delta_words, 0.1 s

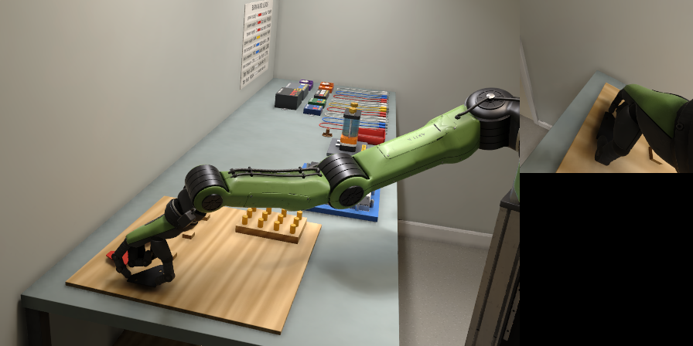R -181 571 873, -4 99 -15, -97 0 26, 32, tips 15 14 111, 16 79 111, 6 44 67, -10 41 59. Base. Camera 592, 3 36 93, 100 -7 0

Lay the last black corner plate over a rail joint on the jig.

R up 12 close 15t500503500i500497500m500501498r500501500 B500500500
